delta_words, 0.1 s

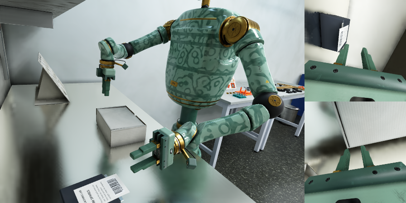R -200 267 843, -3 100 -2, 49 0 -87, 30. L -13 313 404, -79 11 -61, -8 -99 -7, 34. Base. Camera 1353, 3 33 94, 100 -10 0

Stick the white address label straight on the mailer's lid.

R tipaway 0 L down 6 away 1 tipaway 0 B500500500
